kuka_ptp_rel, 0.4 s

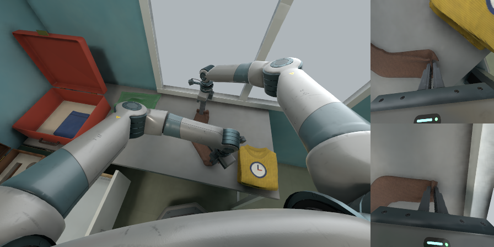R joints 76 21 -111 57 99 -64 -24, 701 -196 211, -9 6 -99, 85 -52 -11, 12. L joints 63 -12 -108 91 59 -84 44, 380 -188 211, 9 4 -100, -91 -41 -10, 6. Torso joints 789. Base. Head -8 55. Camera 127 -12 938, 56 -8 -82, -14 -99 0

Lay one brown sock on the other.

R: PTP_REL {A1 0.32, A2 0.38, A3 -0.54, A4 1.80, A5 -0.37, A6 0.53, A7 1.41}
R: GRIP(6.0)
L: PTP_REL {A1 0.12, A2 0.27, A3 0.13, A4 0.01, A5 0.14, A6 0.11, A7 -0.37}
L: GRIP(7.2)
